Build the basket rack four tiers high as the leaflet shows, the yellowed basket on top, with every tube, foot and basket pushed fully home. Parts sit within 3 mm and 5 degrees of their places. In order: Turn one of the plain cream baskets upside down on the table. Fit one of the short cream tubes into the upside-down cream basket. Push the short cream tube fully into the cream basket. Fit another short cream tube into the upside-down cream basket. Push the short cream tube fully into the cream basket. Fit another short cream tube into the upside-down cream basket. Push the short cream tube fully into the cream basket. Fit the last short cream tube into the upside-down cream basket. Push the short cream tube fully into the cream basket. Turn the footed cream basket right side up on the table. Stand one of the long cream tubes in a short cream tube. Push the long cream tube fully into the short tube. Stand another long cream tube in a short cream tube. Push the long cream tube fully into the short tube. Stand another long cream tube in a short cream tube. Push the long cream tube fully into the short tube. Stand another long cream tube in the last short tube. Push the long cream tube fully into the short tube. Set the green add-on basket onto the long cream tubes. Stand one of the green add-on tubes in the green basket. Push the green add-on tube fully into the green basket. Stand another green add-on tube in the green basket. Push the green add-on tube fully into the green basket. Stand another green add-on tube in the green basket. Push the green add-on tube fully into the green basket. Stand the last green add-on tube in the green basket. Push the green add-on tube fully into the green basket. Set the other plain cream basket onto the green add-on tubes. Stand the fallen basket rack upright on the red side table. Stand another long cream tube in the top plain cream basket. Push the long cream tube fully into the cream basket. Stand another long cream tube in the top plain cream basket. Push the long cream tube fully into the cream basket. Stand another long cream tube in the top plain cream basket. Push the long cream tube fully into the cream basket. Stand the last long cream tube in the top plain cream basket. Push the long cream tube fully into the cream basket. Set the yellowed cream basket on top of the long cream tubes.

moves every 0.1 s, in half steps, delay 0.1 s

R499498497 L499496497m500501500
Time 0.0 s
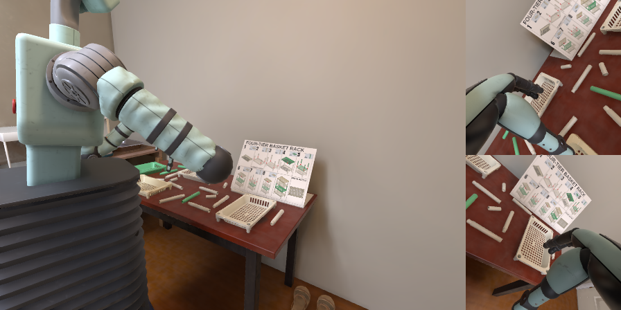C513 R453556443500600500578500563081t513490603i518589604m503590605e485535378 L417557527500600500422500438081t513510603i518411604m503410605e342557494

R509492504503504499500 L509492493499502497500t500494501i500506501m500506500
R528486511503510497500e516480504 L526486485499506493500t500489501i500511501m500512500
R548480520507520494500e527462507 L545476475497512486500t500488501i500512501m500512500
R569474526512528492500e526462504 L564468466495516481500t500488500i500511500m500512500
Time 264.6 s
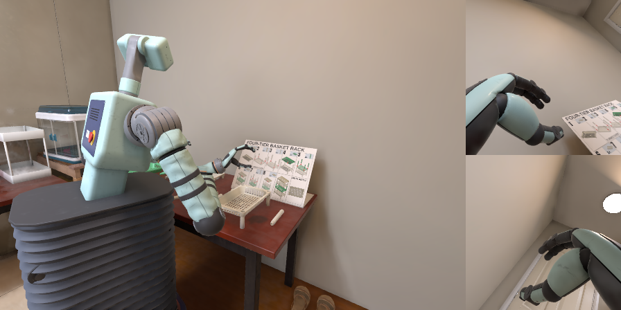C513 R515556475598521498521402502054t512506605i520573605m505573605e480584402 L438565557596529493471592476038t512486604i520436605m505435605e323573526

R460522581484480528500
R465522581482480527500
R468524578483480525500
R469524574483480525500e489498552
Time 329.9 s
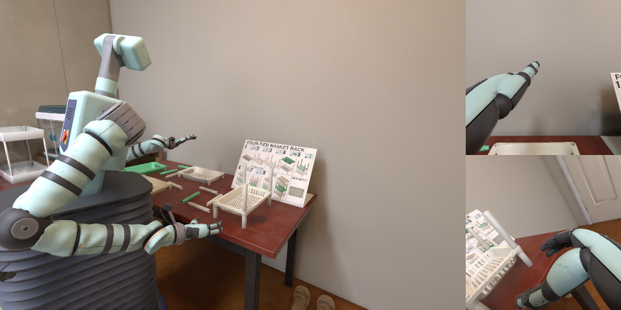C513 R478602428530521593595506468070t513498604i520580605m505581605e390562355 L444566571584553509482543412024t547413562i522382584m503371586e332577545

R515456537497486477500t500505500m500495500
R519446549497484471500t500504500m500495500
R517442553499482467500t500504500i500497500m500498500
R514442555499482467500t500502500i500499500m500498500
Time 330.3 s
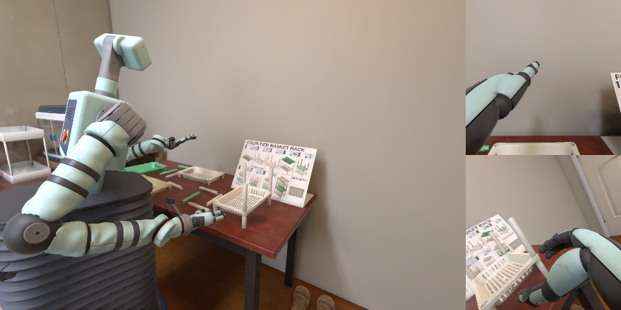C513 R481594436524519595597490477058t513503604i520574605m505575605e396565355 L444566571584553509482543412024t547413562i522382584m503371586e332577545

R508444555499484467500
R501444555499484467500
R497444555499484465500
R493444553501484466500
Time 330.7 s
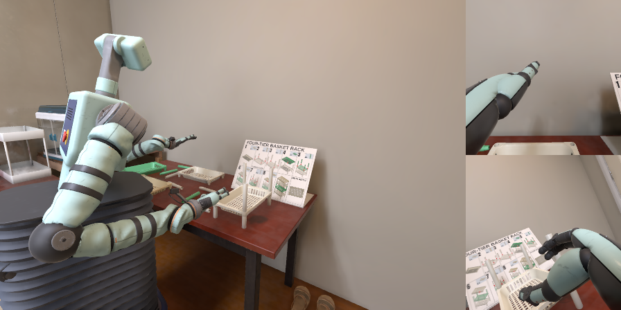C513 R483581449516515597593465490055t513505604i520572605m505574605e406570355 L444566571584553509482543412024t547413562i522382584m503371586e332577545

R488446551501484466500
R484444550504486465500
R480446548504486465500
R477446545504486465500
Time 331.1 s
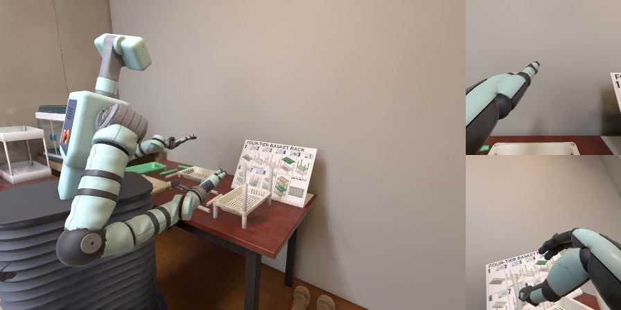C513 R479568462508510599579438500055t513505604i520573605m505573605e420575359 L444566571584553509482543412024t547413562i522382584m503371586e332577545

R474448543504486465500
R472448541506488466500
R469450539507488466500
R466452536507488466500
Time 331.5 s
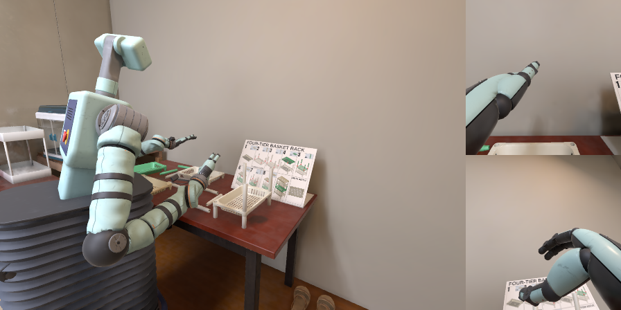C513 R474558471502507600562422504055t513505604i520573605m505573605e427577362 L444566571584553509482543412024t547413562i522382584m503371586e332577545

R463454532507488466500
R460456529508488464500
R459458526508488464500
R457460526510488465500
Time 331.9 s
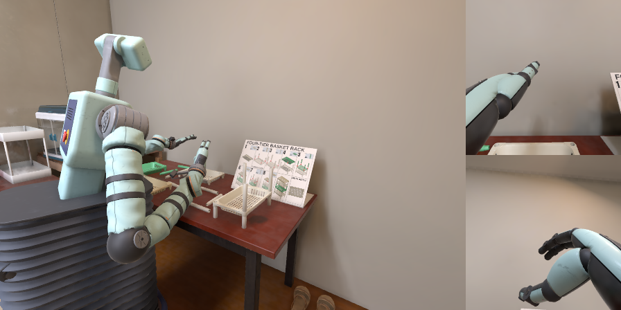C513 R466548479494501600539408503055t513505604i520573605m505573605e438579366 L444566571584553509482543412024t547413562i522382584m503371586e332577545

R456462523512488466500
R453464520512488466500
R452468517512488466500
R453472515512488466500
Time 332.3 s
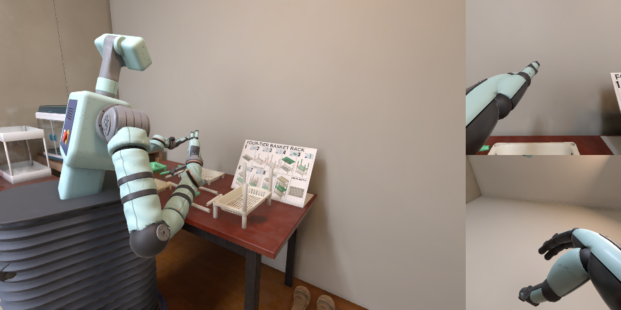C513 R455539484484495599510401497055t513505604i520573605m505573605e450579374 L444566571584553509482543412024t547413562i522382584m503371586e332577545

R452476511514488467500
R451478508514488467500
R451480508514488467500
R452484506516488467500
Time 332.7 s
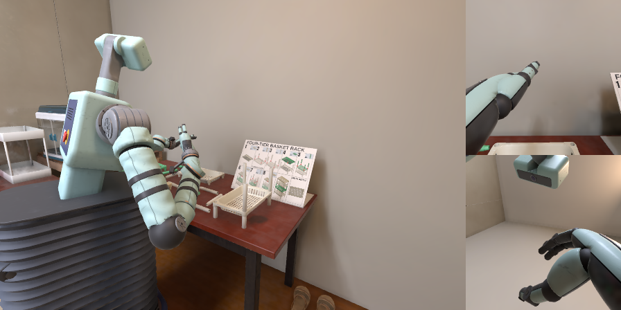C513 R445535487475491596488402487055t513505604i520573605m505573605e457578378 L444566571584553509482543412024t547413562i522382584m503371586e332577545

R451488504516488467500
R452492502516488467500
R452494500517486468500
R453498498517486470500
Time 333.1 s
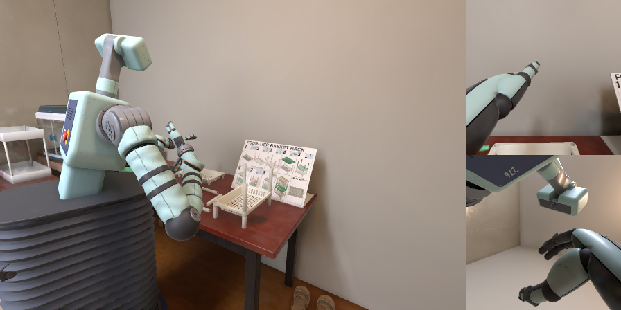C513 R433532488463486592464411472055t513505604i520573605m505573605e467576386 L444566571584553509482543412024t547413562i522382584m503371586e332577545

R454502496517486470500
R455504494517486468500
R457508493517486468500
R462512493519486471500
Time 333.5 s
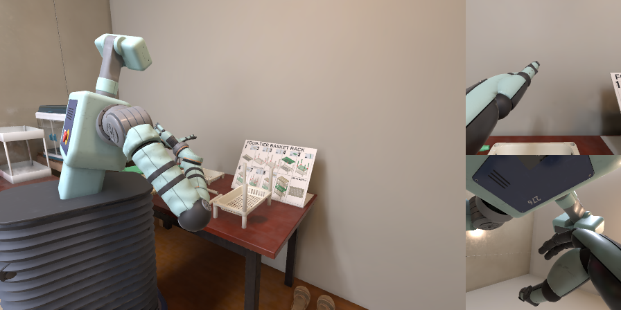C513 R423533487452484586450424458055t513505604i520573605m505573605e472574392 L444566571584553509482543412024t547413562i522382584m503371586e332577545

R464516492519486471500
R464516492516486472500
R479508493509490482500
R493500497
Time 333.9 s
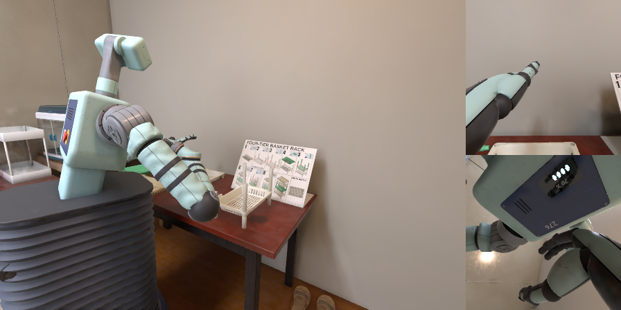C513 R415537486440484578440444443055t513505604i520573605m505573605e477571398 L444566571584553509482543412024t547413562i522382584m503371586e332577545

hold
hold
R487510495509494489500
R474522489517488475500
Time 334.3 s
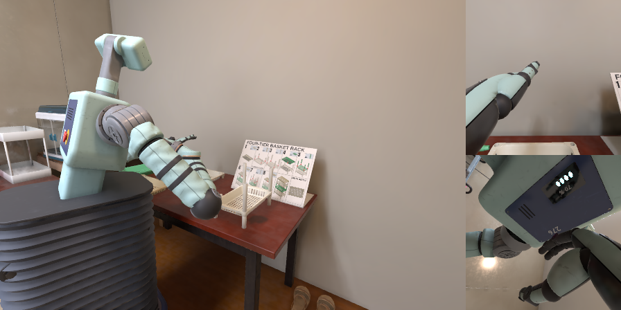C513 R414537485438484577440446441055t513505604i520573605m505573605e478570399 L444566571584553509482543412024t547413562i522382584m503371586e332577545

R472526489519484471500
R476528490519482471500
R479532489519482471500
R481534488518482473500
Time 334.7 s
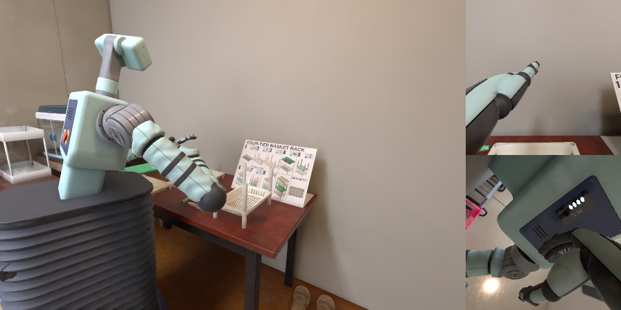C513 R408544483427487568439467428055t513505604i520573605m505573605e482567405 L444566571584553509482543412024t547413562i522382584m503371586e332577545

R485536489518482473500
R489538491519482471500
R493540491518480473500
R498542490518480473500
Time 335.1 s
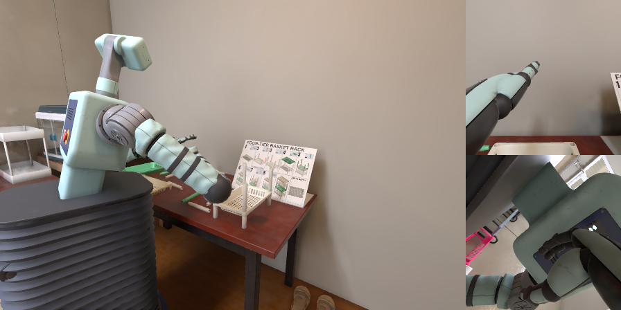C513 R405553480417494556445491417055t513505604i520573605m505573605e485563412 L444566571584553509482543412024t547413562i522382584m503371586e332577545

R499542491516480472500
R503544493516480472500
R509546495516478472500
R512546496516478472500
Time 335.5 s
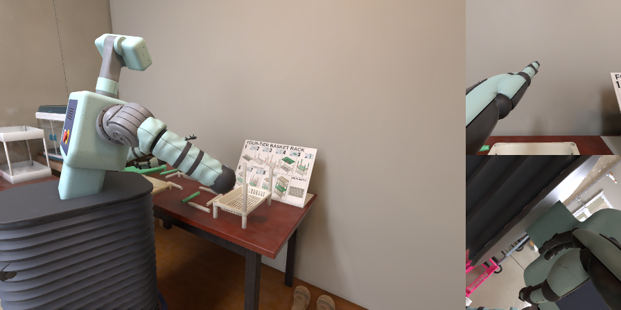C513 R405563479410505542458512410055t513505604i520573605m505573605e489558418 L444566571584553509482543412024t547413562i522382584m503371586e332577545

R516544498516478472500
R520544499514478471500
R525546502514478471500
R529544503514478471500
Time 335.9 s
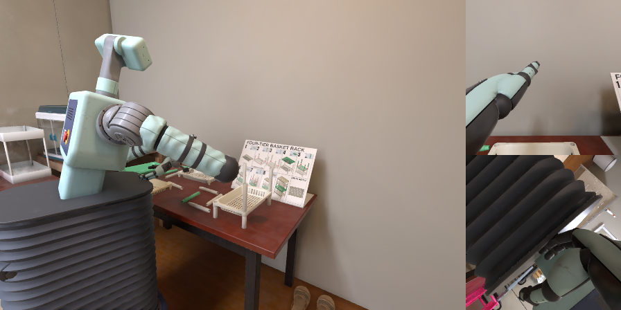C513 R408574478406520528479530407055t513505604i520573605m505573605e491551426 L444566571584553509482543412024t547413562i522382584m503371586e332577545

R533542505511476472500
R538542507511476472500
R541540510512478470500
R543538511510478470500
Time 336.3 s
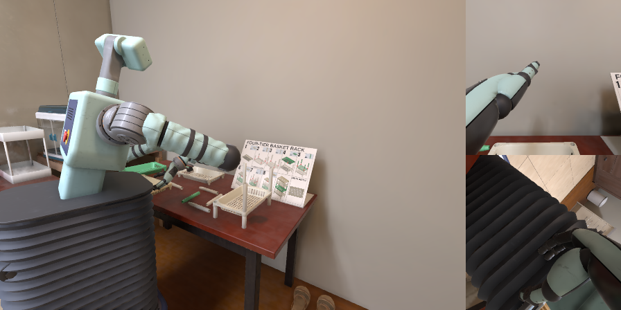C513 R416585479408537514503541409055t513505604i520573605m505573605e493544434 L444566571584553509482543412024t547413562i522382584m503371586e332577545

R547534513510476472500
R550532516510476472500
R554530520509478469500
R556526521507478468500
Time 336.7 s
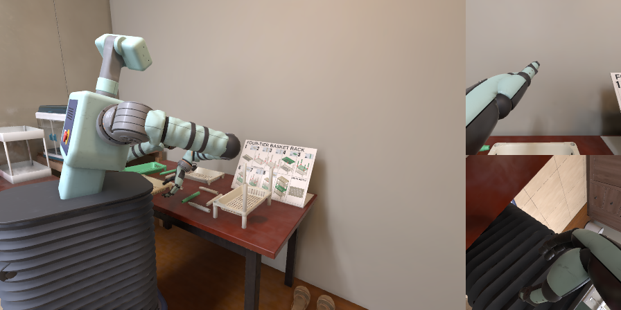C513 R427595482416555502528545415055t513505604i520573605m505573605e492536442 L444566571584553509482543412024t547413562i522382584m503371586e332577545

R560522523506476470500
R560518527506476470500
R561514530505478467500
R565510531505478467500
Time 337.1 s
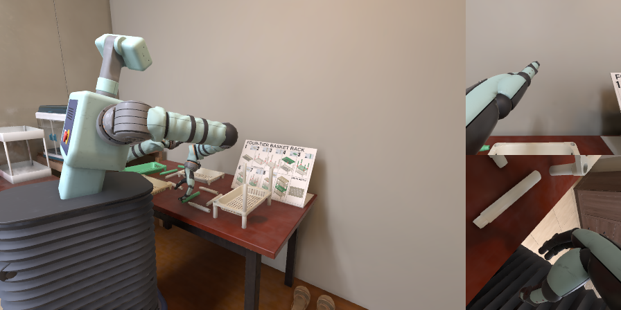C513 R441601488431572491552540424055t513505604i520573605m505573605e490527451 L444566571584553509482543412024t547413562i522382584m503371586e332577545

R566504534504480469500
R565502536502480468500
R564498539501480466500
R562494543501480466500
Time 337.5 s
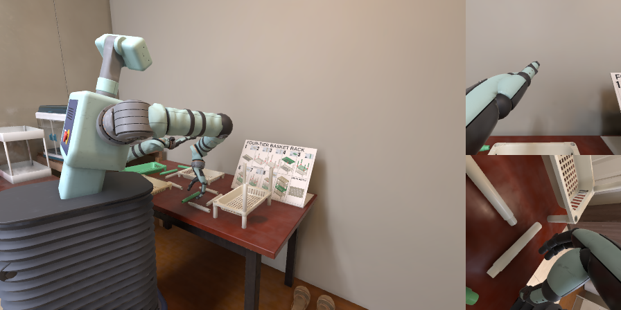C513 R456603495452586483571527435055t513505604i520573605m505573605e485520460 L444566571584553509482543412024t547413562i522382584m503371586e332577545

R560494542500482468500
R555498540501484470500
R543510533502486475500
R529520523501490481500
